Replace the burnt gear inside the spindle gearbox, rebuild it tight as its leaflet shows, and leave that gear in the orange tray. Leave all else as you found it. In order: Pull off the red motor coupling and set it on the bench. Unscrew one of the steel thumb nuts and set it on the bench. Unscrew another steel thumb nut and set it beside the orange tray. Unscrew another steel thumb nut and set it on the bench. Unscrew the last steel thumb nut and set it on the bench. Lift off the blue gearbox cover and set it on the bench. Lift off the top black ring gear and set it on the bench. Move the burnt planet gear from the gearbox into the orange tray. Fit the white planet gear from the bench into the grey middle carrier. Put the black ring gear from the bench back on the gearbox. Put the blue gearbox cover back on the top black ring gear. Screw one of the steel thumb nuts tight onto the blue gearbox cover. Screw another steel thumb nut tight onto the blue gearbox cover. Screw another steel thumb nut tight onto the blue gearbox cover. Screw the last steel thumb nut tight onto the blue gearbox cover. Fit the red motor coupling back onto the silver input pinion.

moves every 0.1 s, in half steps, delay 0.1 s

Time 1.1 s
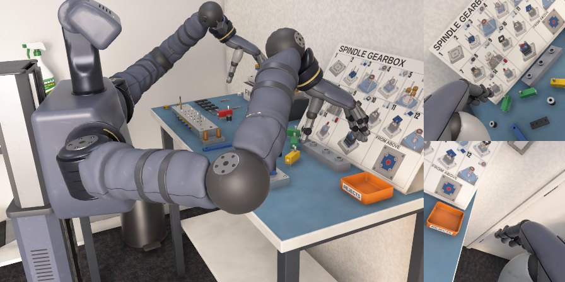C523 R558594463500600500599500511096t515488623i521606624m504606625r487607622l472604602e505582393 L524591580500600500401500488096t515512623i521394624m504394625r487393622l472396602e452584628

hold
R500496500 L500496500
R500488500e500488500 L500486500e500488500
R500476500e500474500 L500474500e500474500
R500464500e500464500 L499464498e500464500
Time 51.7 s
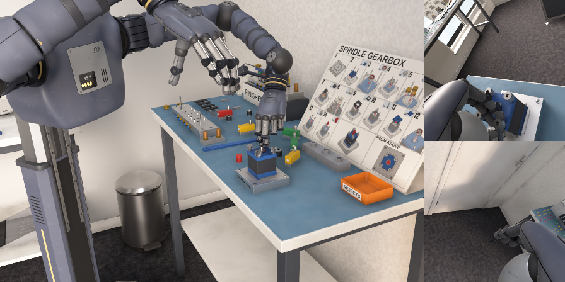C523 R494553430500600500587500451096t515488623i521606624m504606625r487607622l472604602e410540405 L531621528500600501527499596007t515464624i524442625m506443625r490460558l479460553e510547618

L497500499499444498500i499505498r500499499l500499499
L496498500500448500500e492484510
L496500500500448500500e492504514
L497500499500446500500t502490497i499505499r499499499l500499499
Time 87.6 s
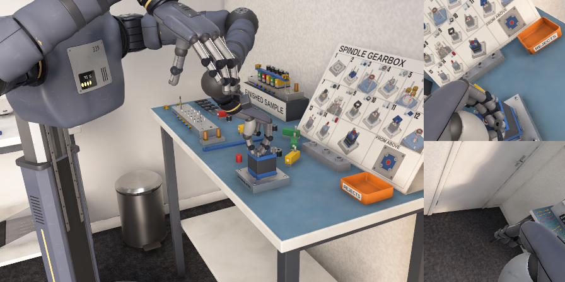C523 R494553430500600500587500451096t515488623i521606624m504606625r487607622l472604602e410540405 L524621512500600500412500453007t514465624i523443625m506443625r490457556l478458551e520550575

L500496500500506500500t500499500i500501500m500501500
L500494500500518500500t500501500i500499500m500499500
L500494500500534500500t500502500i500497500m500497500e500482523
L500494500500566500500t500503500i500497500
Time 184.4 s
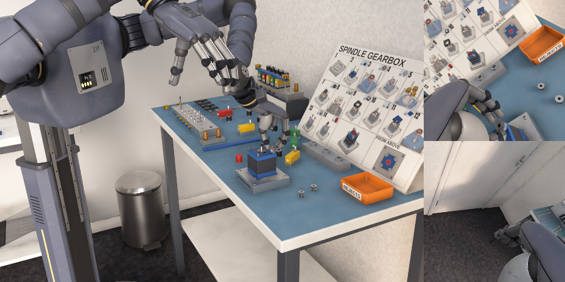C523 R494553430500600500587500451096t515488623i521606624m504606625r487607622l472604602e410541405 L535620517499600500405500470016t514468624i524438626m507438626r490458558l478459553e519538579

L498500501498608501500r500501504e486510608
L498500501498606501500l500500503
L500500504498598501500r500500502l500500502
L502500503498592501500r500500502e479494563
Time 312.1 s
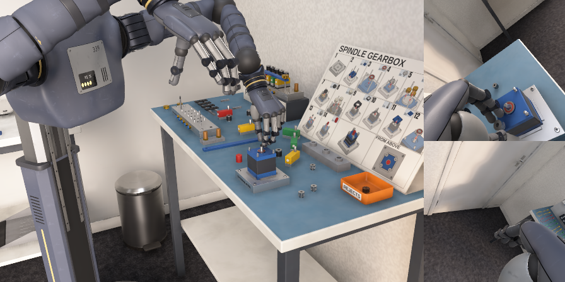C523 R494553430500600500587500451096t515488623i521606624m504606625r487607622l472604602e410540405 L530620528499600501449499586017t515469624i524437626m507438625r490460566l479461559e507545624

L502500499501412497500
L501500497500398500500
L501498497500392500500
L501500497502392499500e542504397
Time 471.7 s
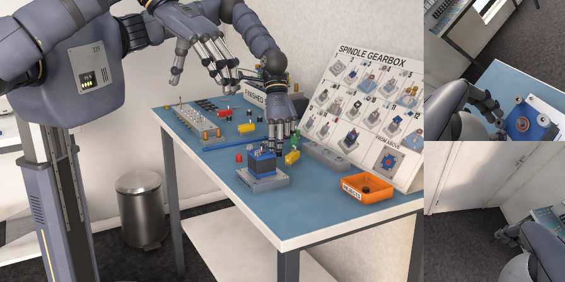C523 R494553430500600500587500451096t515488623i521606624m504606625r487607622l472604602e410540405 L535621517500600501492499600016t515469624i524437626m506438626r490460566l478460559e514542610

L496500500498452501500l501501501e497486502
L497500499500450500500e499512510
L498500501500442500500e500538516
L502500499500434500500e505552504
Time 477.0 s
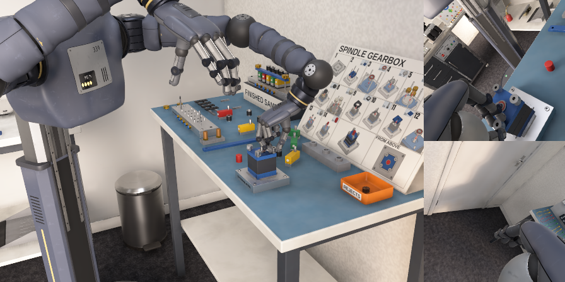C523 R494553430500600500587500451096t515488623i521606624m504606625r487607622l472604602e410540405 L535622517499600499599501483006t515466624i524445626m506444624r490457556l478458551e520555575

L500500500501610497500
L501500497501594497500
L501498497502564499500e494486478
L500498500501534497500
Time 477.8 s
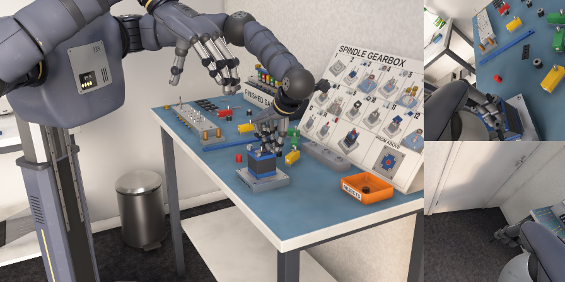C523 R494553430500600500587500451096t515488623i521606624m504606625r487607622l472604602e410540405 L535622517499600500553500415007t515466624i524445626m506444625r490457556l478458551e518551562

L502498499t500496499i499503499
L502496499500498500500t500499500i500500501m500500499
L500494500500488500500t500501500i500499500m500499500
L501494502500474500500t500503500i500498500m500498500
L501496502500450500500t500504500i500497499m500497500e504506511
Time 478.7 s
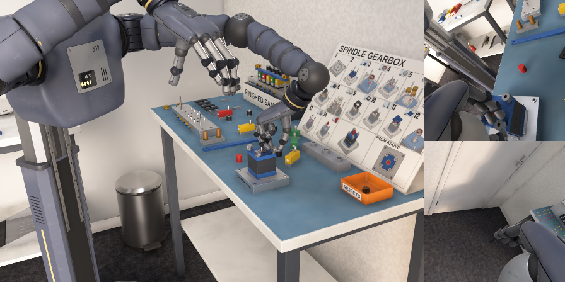C523 R494553430500600500587500451096t515488623i521606624m504606625r487607622l472604602e410540405 L535621517500600500592500460016t515470624i525440626m506439625r490457556l478458551e519553568

L499498503500392500500r500502507l500501504e503500593
L497500502499394498500r500500504l500501503
L498500501499394498500r500500504l500500502e490488606
L498500501497392499500r500500502
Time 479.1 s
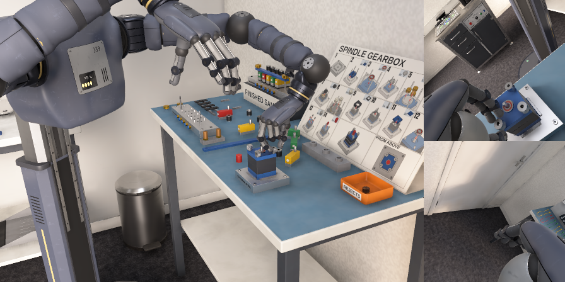C523 R494553431500600500587500451096t515488623i521606624m504606625r487607622l472604602e410540405 L535621517500600501592499540017t515470624i524437626m506438625r490459562l478460556e520554587

L498498501497392499500r500500502l500500502e477476595
L498498501497402499500r500500502
L497498499499416498500l500500502
L497500499499424498500r500501501e484458532
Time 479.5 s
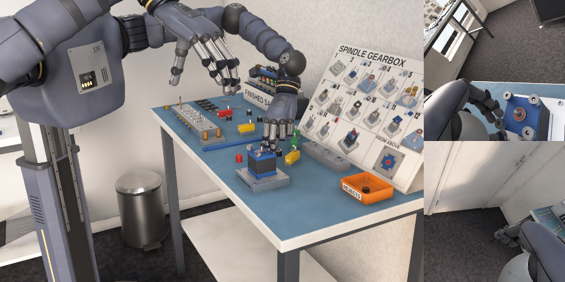C523 R494553431500600500587500451096t515488623i521606624m504606625r487607622l472604602e410541405 L536621517500600501536499593017t515470624i524437626m506438625r490459565l478461558e516549606

L497500499497434499500l501500501
L497498499498444501500
L497500499500448500500e496468498
L497500499500450500500e498492504
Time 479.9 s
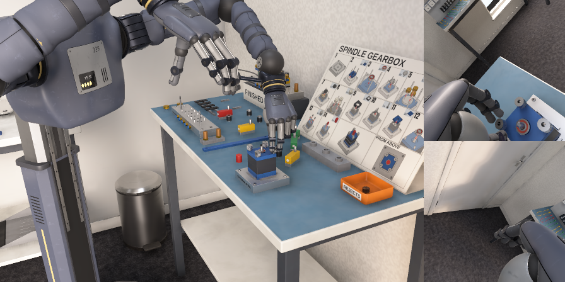C523 R494553430500600500587500451096t515488623i521606624m504606625r487607622l472604602e410540405 L535621517500600500486500599017t515470624i524437626m506438625r490460566l479461559e513540611

L497500499500448500500e499518510
L498500501501440502500e502542511
L500500500500432500500e505556504
L503500501501422497500e510556489
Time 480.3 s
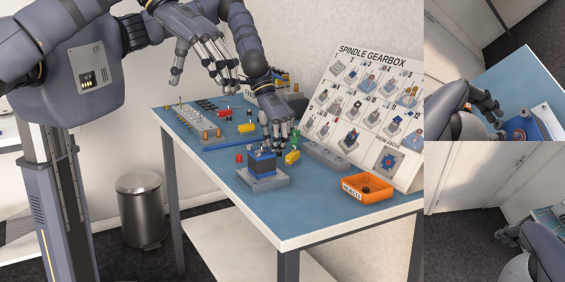C523 R494553430500600500587500451096t515488623i521606624m504606625r487607622l472604602e410540405 L534621517499600501447499585017t515470624i524437626m506437625r490460566l479461560e513543612

L502500499502408499500
L501498497500398500500
L500500496501394497500e527510412
L501502497502392499500e523504396
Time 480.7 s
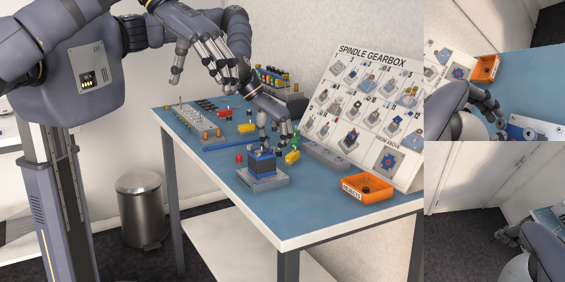C523 R494553431500600500587500451096t515488623i521606624m504606625r487607622l472604602e410540405 L535620517499600500406499533017t515470624i524437626m506437625r490460566l479461560e516552604

Re500500500 L501502497503392501500e517502395
L500502500503392501500
L497502499503392501500e504502407
Re497496499 L497504499503402501500e498474413
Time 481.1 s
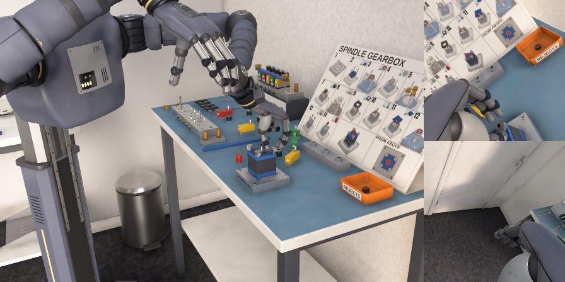C523 R494553430500600500587500451096t515488623i521606624m504606625r487607622l472604602e410540405 L535621517500600499412500453017t515470624i524437626m506437625r490460566l479461560e520554584

L499502498503428501500e496468438
L500502500503456501500e496480465
hold
L499500503500496500500
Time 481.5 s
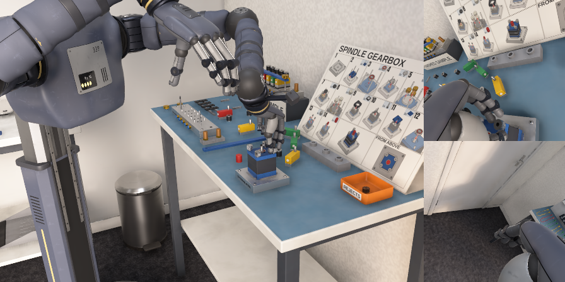C523 R494553430500600500587500451096t515488623i521606624m504606625r487607622l472604602e410540405 L535621517500600500450500413017t515470624i524437626m506437625r490460566l479461560e520549570

hold
hold
L499500498501502502500t500495500i500506499m500505500
L500500500500506500500
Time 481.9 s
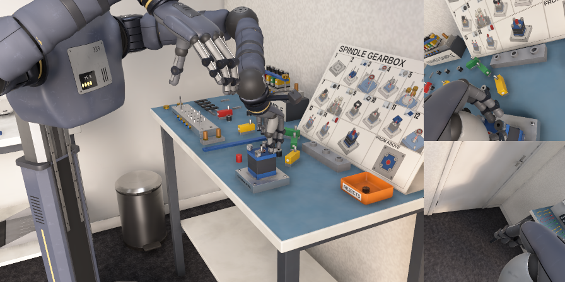C523 R494553431500600500587500451096t515488623i521606624m504606625r487607622l472604602e410540405 L535621517500600500451500413017t515470624i524437626m506437625r490460566l479461560e520549570

L500500500500514500500t500495500i500506500m500505500
L501500502500528500500t500501500i500500501m500505500
L501500502498560501500t500496498i500501499m500501499e501478534
L500500500498592501500t501490497i499503498m500502498r500500498l500500498
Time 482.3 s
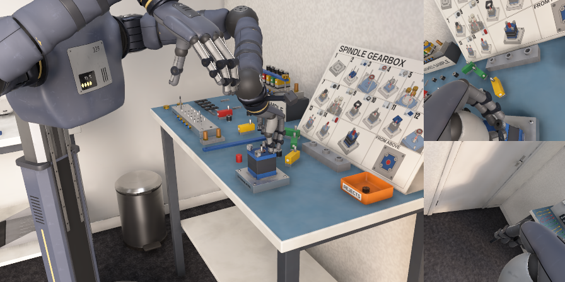C523 R494553430500600500587500451096t515488623i521606624m504606625r487607622l472604602e410540405 L535621517500600501441501419010t515468625i524442626m506443626r490460566l479461560e520548571

L500500500500606500500t501487496i499504498r500500497e498472573
L499500503500608500500m500503499r500500497l501500497
L501498502498608501500i499504499r500500497e489484597
L501498502498606501500t499490497m499504498r500500497l501500498
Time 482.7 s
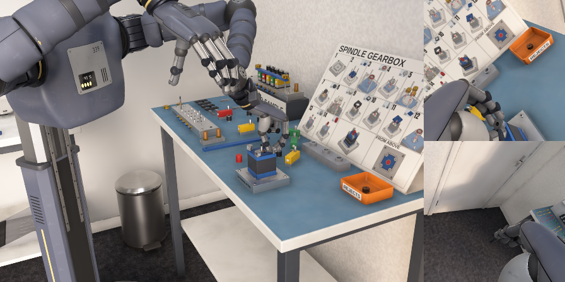C523 R494553430500600500587500451096t515488623i521606624m504606625r487607622l472604602e410540405 L535622517500600501402500482007t516465624i524442625m506443625r490460564l479461557e519543586

L501500502497606499500r500500497l500500498e478492596
L501500502497604499500t499491497i499505498r500500497l500500498
L500498500498590501500e480486553
L500500500498574501500t498491497r500499497l500499498e486470524
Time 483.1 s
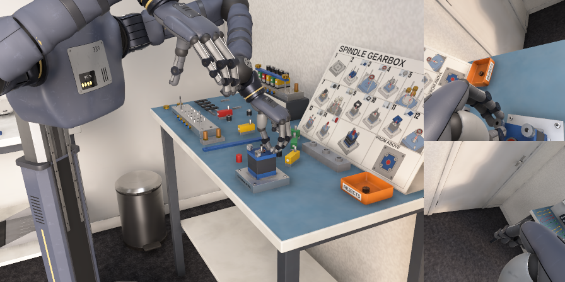C523 R494553431500600500587500451096t515488623i521606624m504606625r487607622l472604602e410540405 L535622517500600501419499559007t516464624i523441625m506443624r490460560l479461554e515541606

L500500500498566501500
L500498500500558500500
L501498502500550500500r499499499l500499499e498486497
L503498501499546498500e501520509
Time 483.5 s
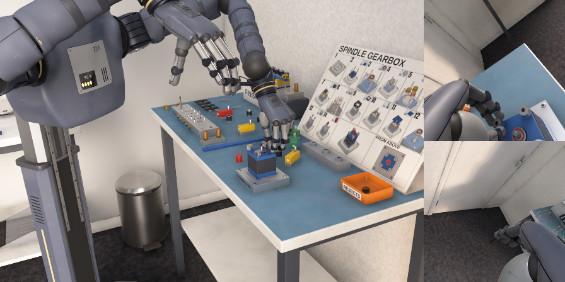C523 R494553430500600500587500451096t515488623i521606624m504606625r487607622l472604602e410540405 L535622517500600501459499591007t515464624i523442625m505442624r491460557l479460552e513534608

L502498499499544498500e502548520
L501498502500544500500r500499499l500499499
L501500502500552500500
L502500499500564500500
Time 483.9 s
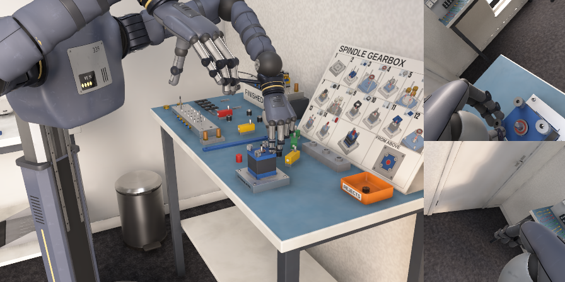C523 R494553431500600500587500451096t515488623i521606624m504606625r487607622l472604602e410540405 L535622517500600501491499600007t515464624i523441625m505443624r490459557l478458552e513541610

L500498500498570501500
L500498500498582501500e518532455
L500500500500598500500
L499500498500606500500
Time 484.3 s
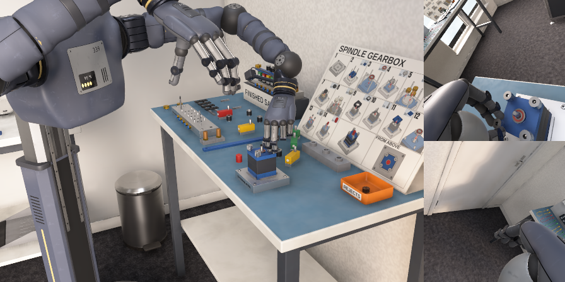C523 R494553431500600500587500451096t515488623i521606624m504606625r487607622l472604602e410540405 L535622517500600500544500590007t515464624i523442625m505442624r490458556l478458551e516550605

L499498498500608500500e519514401
L499498498502610499500
L499500498502610499500e507502389
L497500499502610499500
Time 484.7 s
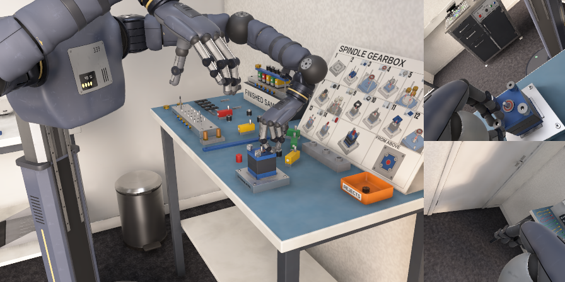C523 R494553430500600500587500451096t515488623i521606624m504606625r487607622l472604602e410540405 L535622517500600499595500530007t515464624i523442625m505443624r490458556l478458551e520555585

L498498501503608498500e493494416
L498498501503608498500
L498498501502608499500e493486444
L498498501502588499500t498491497r500499500
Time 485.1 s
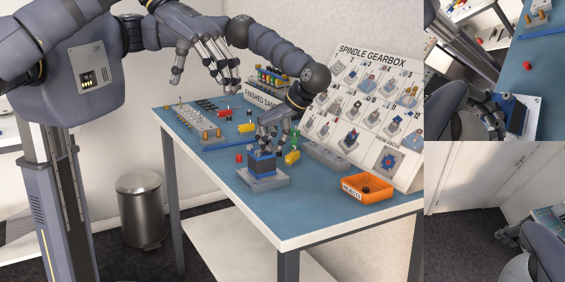C523 R494553430500600500587500451096t515488623i521606624m504606625r487607622l472604602e410540405 L535622517499600499587500450007t515465624i523442625m505443624r490458556l478458551e519554567

L499498503502558496500
L499498503502532496500
hold
hold
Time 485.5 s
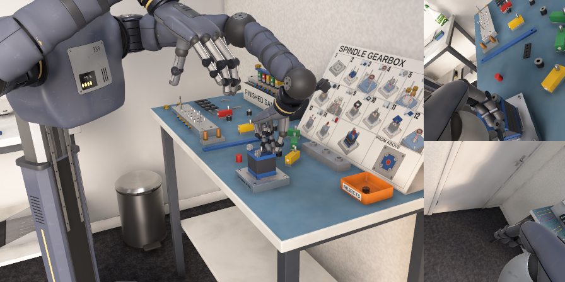C523 R494553430500600500587500451096t515488623i521606624m504606625r487607622l472604602e410540405 L535622517499600500554500416007t515465624i523442625m505443624r490457556l478458551e518552562

L501496502502498499500i500503499
L499496503502494499500t499496499i500501500m500501500
L499494503501482497500t500501500i500499500m500499500e500494504
L499492503499464498500t500502500i500498500m500498500
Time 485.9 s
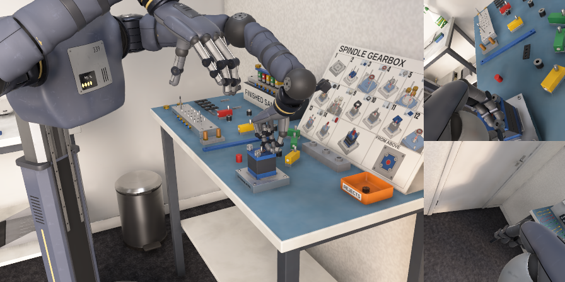C523 R494553430500600500587500451096t515488623i521606624m504606625r487607622l472604602e410540405 L535622517499600501555501417007t514465624i524442625m505443625r490457556l478458551e518552562

L501494502499434498500t500502500i500497500m500498500
L501498502500408500500e507512535
L501500502500396500500i500499500m500499500
L502500503500392500500e508506574
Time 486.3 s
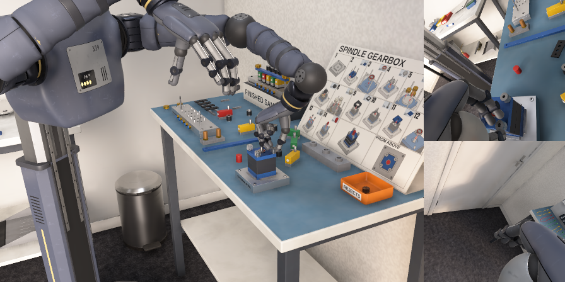C523 R493553430500600500587500451096t515488623i521606624m504606625r487607622l472604602e410540405 L535621517500600500587500451013t514468624i524439625m505441625r490457556l478458551e519553566

L499500503500392500500m500498500r500501504l500500502
L499498503499394498500t501501500i500499500l501502505e499496600
L498498501499394498500m501498500
L500498500499392498500r500500502l500501502e487488605
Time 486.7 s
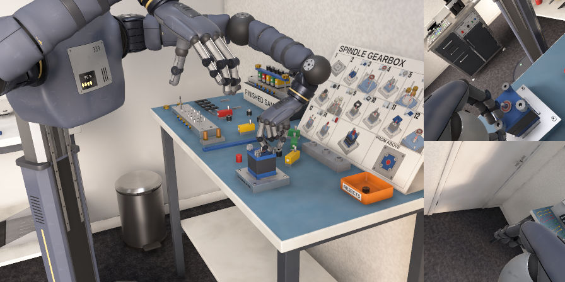C523 R494553430500600500587500451096t515488623i521606624m504606625r487607622l472604602e410540405 L535621517500600501595500530014t514468624i524439625m505439625r490458559l478459553e520554584

L498500501497392499500i500499500r500500502l500502503
L498500501497394499500e475476589
L498500501497406499500r500500502l501501503
L498498501499418498500r500500502e481458543
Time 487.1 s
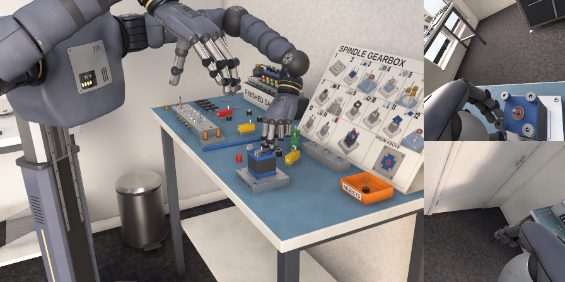C523 R494553430500600500587500451096t515488623i521606624m504606625r487607622l472604602e410540405 L535621517500600501543499590016t515469624i524438625m506438625r490459562l478461558e516550605

L497500499499426498500r500500502e487438517
L499498498497438499500r500500502
L497498499498448501500e494454497
L497500499501452502500r500501501e497482499
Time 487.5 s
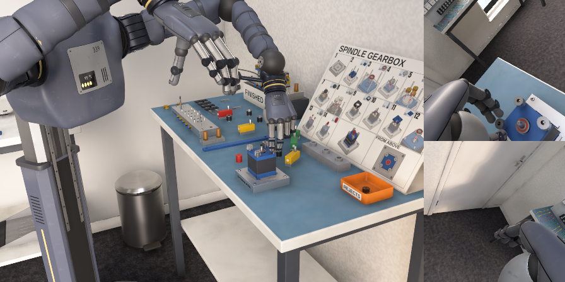C523 R494553430500600500587500451096t515488623i521606624m504606625r487607622l472604602e410540405 L535621517500600500489500599016t515469624i524437625m506438625r490459564l479461559e513539610

L497500499501454502500e499504505
L498500501500446500500r500501501e501532509
L500500500502434499500e504554511
L503500501501428497500
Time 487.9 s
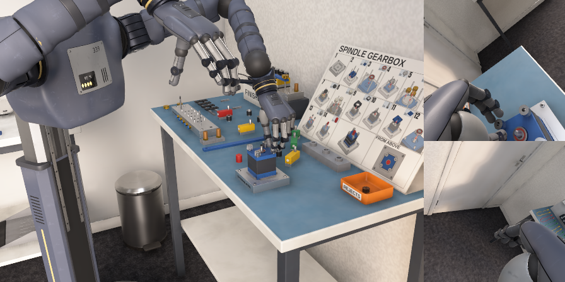C523 R494553430500600500587500451096t515488623i521606624m504606625r487607622l472604602e410540405 L534621517499600501453499588016t515469624i524437625m506438625r490460566l479461559e513540611

L503500501499416498500
L501500497500402500500
L500500496502394499500e528508417
L500500496502392499500
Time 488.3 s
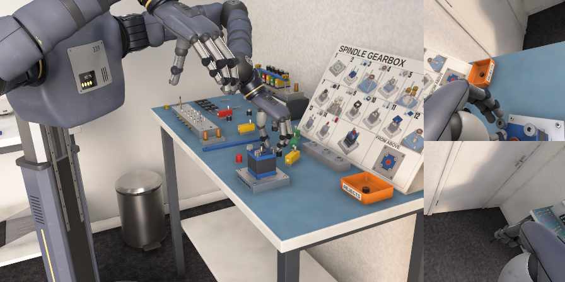C523 R494553431500600500587500451096t515488623i521606624m504606625r487607622l472604602e410540405 L535621517499600500409499542016t515469624i524437625m506438625r490460566l479461559e516547605

L501500497502392499500e519512398
L500502500503394501500
Re500502500 L498502501503394501500e505520409
Re500506500 L497506499503392501500e501510414
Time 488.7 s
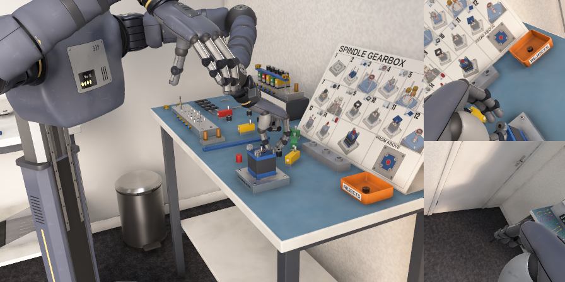C523 R494553430500600500587500451096t515488623i521606624m504606625r487607622l472604602e410539405 L535620517500600499407500463016t515469624i524437625m506438625r490460566l479461559e520550585

Re500502500 L499504498503414501500e496492430
L499504498501444502500e496484454
L498502501501470502500
hold
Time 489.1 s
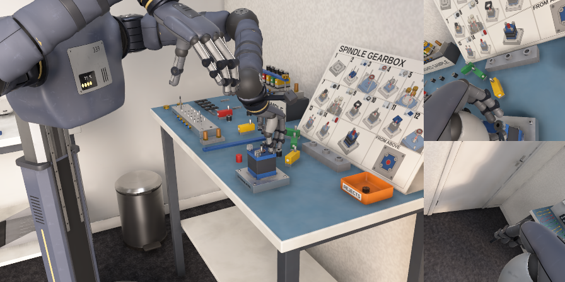C523 R494553430500600500587500451096t515488623i521606624m504606625r487607622l472604602e410540405 L535622517500600500447500415016t515469624i524437625m506438625r490460566l479461559e520550571

L500500500500498500500
L500500500
Lt500499500
Lt500496500i500503500m500504500
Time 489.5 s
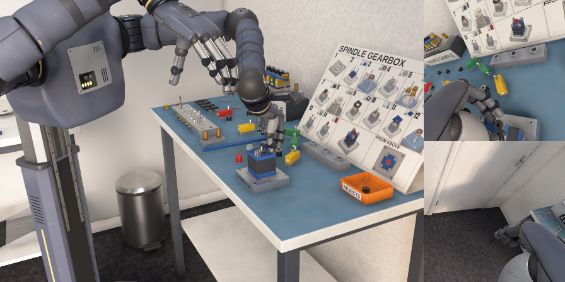C523 R494553431500600500587500451096t515488623i521606624m504606625r487607622l472604602e410540405 L535622517500600500452500413016t515469624i524437625m506438625r490460566l479461559e520550570

L500500500500504500500
L500500500500512500500t500501500i500503500m500504500e500492504
L501500502500522500500i500504501m500504501
L501500502500550500500m500499500
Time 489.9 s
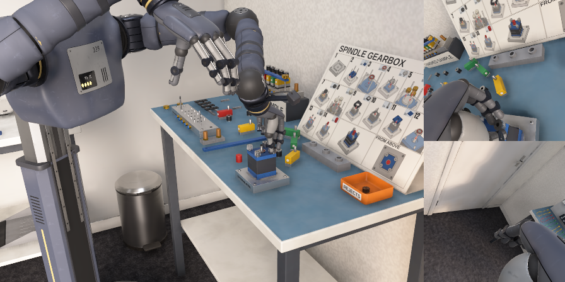C523 R494553430500600500587500451096t515488623i521606624m504606625r487607622l472604602e410540405 L535622517500600500448500415012t515468624i524440625m507441625r490460566l479461559e520549570

L498500501498584501500i500505500e501476550
L498500501498602501500i500507499
L498500501500608500500t500496499i499503498m500504499e495476579
L498500501500608500500t501492498i499504498m500506499r500500498l500499498
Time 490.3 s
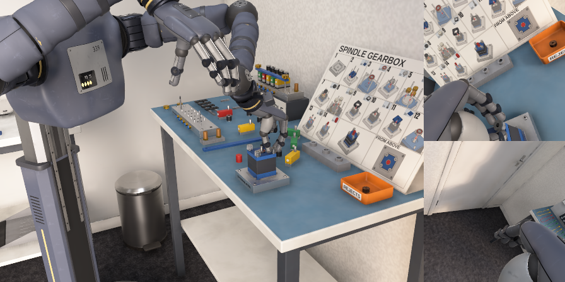C523 R494553430500600500587500451096t515488623i521606624m504606625r487607622l472604602e410540405 L535622517500600500410500456012t515469624i524444626m507440625r490460566l479461559e520545581

L497498502498608501500t501488497i498506497m499507498r500500497e484488595
L497498502498608501500l501500497
L497500502498608501500i498508497r500500497l501500498e475492589
L499498503498594501500t500492497r500500497l501500498
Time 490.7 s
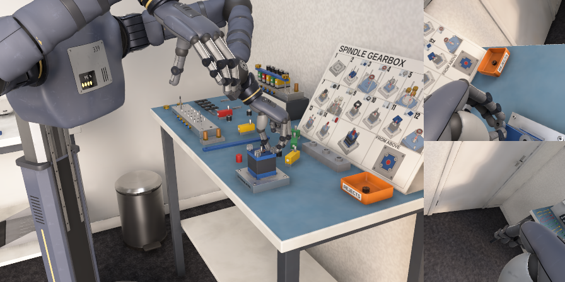C523 R494553430500600500587500451096t515488623i521606624m504606625r487607622l472604602e410540405 L535622517500600501407499536007t516466624i524443626m506444625r490460563l479461557e517542600

L499498503498576501500r500500497l500500498e484476532
L498500501498568501500r500500497l500500498
L498500501498562501500e494464497
L499498503498552501500t500493498r500499497l500499498e497478495
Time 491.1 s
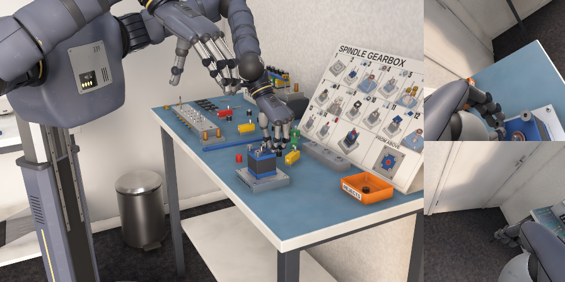C523 R494553430500600500587500451096t515488623i521606624m504606625r487607622l472604602e410540405 L535622517500600501447499585007t515465623i524443626m506444625r491460560l479461554e513537609

L501498502500544500500e500508507
L501498502500544500500e502540515
L501498502499544503500t501492498r499499499l500499499
L501498502499550503500
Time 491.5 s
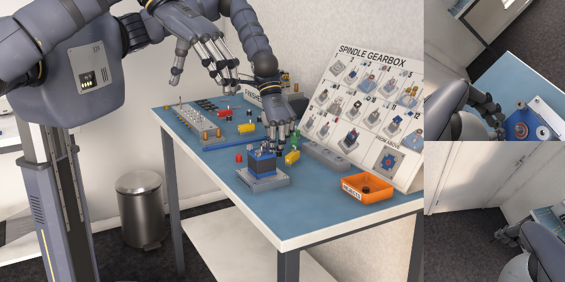C523 R494553430500600500587500451096t515488623i521606624m504606625r487607622l472604602e410540405 L535622517501600501481499598007t515466623i524444625m506444625r491459557l479460552e513538610

L501498502500562500500
L500498500500568500500m500505498r500499499l500499499
L500498500499578503500
L501500502499594503500e523532436
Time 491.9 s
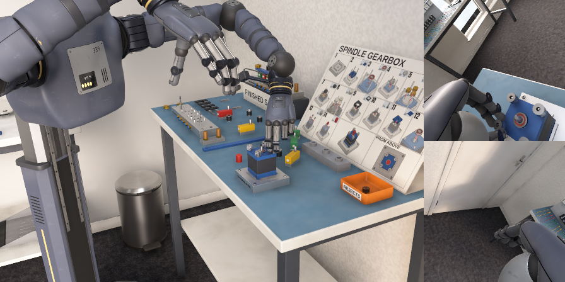C523 R494553430500600500587500451096t515488623i521606624m504606625r487607622l472604602e410540405 L535622517501600501526499597007t515466624i524444625m506444625r490458556l478458551e515548608

L500500500500604500500
L500498500500608500500e520512400
L500498500500608500500
L502498499500608500500e505502397
